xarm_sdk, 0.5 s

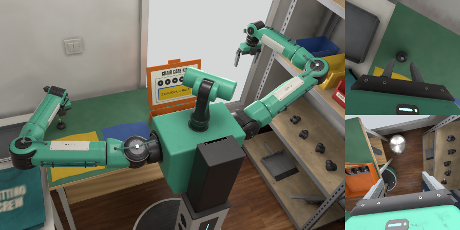R 478 -506 1160, 0 0 -100, 0 -100 0, 110. L 572 503 944, 29 7 -95, 25 -97 0, 44. Base. Camera -636 469 2137, 62 -32 -71, -37 -92 9
right.set_servo_cartesian([478.1, -506.0, 1159.5, -179.9, 0.1, 0.0])
right.set_gripper_position(850)
left.set_servo_cartesian([572.0, 502.9, 944.4, 179.8, -17.3, 14.3])
left.set_gripper_position(338)
base.move(0.0, 0.0, 0.0)

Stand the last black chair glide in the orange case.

right.set_servo_cartesian([477.7, -505.8, 1159.7, -179.9, 0.1, 0.0])
left.set_servo_cartesian([572.9, 502.9, 941.5, 179.9, -17.4, 14.3])
